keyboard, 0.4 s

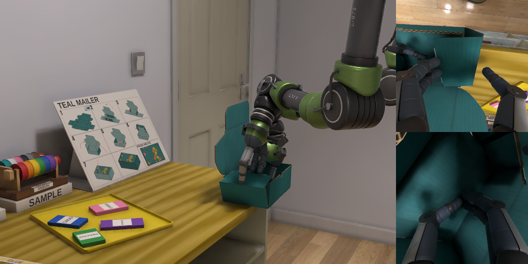R 171 457 1445, -49 83 -28, -80 -55 -24, 1, tips 0 -8 144, 12 10 146, -12 9 146. L 146 382 1323, -14 98 13, -50 5 -87, 78, tips 0 47 145, 12 -48 146, -12 -46 146. Base. Camera 478, 0 20 98, 100 -1 0

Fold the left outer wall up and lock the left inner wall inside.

R> z33 thumb 0 -1 0 L> f5 s2 i6 l4 x2 index 0 1 0
